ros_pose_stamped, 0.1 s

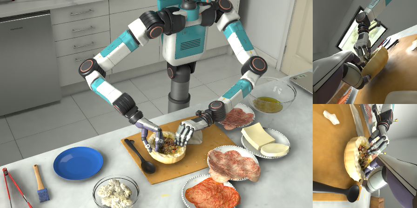R 444 -410 64, 55 -20 -81, 34 94 1, 10, tips 15 36 122, 21 62 123, 4 60 123, -12 55 119, -28 57 108. L 448 -286 53, 20 -62 -76, 3 78 -63, 13, tips 16 -35 121, 22 -65 123, 4 -60 123, -13 -58 121, -27 -57 107. Camera 1549 -1045 1158, -71 42 -56, 49 87 2
right_pose: {position: {x: 0.4439, y: -0.4104, z: 0.0645}, orientation: {x: 0.164, y: 0.937, z: -0.051, w: 0.305}}
right_gripper: {position: 0.0096}
right_thumb: {thumb_x: 0.0154, thumb_y: 0.0362, thumb_z: 0.1217}
right_index: {index_x: 0.0207, index_y: 0.0616, index_z: 0.1226}
right_middle: {middle_x: 0.0038, middle_y: 0.0601, middle_z: 0.1232}
right_ring: {ring_x: -0.0124, ring_y: 0.0550, ring_z: 0.1192}
right_little: {little_x: -0.0277, little_y: 0.0573, little_z: 0.1075}
left_pose: {position: {x: 0.4484, y: -0.2861, z: 0.0530}, orientation: {x: -0.023, y: 0.937, z: -0.334, w: 0.101}}
left_gripper: {position: 0.0129}
left_thumb: {thumb_x: 0.0161, thumb_y: -0.0348, thumb_z: 0.1215}
left_index: {index_x: 0.0215, index_y: -0.0655, index_z: 0.1231}
left_middle: {middle_x: 0.0037, middle_y: -0.0600, middle_z: 0.1227}
left_ring: {ring_x: -0.0131, ring_y: -0.0577, ring_z: 0.1206}
left_little: {little_x: -0.0271, little_y: -0.0565, little_z: 0.1071}

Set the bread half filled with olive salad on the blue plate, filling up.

right_pose: {position: {x: 0.4442, y: -0.4105, z: 0.0778}, orientation: {x: 0.164, y: 0.937, z: -0.051, w: 0.305}}
right_gripper: {position: 0.0000}
right_thumb: {thumb_x: 0.0160, thumb_y: 0.0422, thumb_z: 0.1198}
right_index: {index_x: 0.0207, index_y: 0.0565, index_z: 0.1217}
right_middle: {middle_x: 0.0040, middle_y: 0.0579, middle_z: 0.1224}
right_ring: {ring_x: -0.0124, ring_y: 0.0545, ring_z: 0.1192}
right_little: {little_x: -0.0275, little_y: 0.0572, little_z: 0.1078}
left_pose: {position: {x: 0.4484, y: -0.2843, z: 0.0653}, orientation: {x: -0.023, y: 0.938, z: -0.332, w: 0.100}}
left_gripper: {position: 0.0000}
left_thumb: {thumb_x: 0.0162, thumb_y: -0.0421, thumb_z: 0.1189}
left_index: {index_x: 0.0213, index_y: -0.0578, index_z: 0.1218}
left_middle: {middle_x: 0.0039, middle_y: -0.0577, middle_z: 0.1222}
left_ring: {ring_x: -0.0127, ring_y: -0.0551, ring_z: 0.1198}
left_little: {little_x: -0.0271, little_y: -0.0566, little_z: 0.1071}
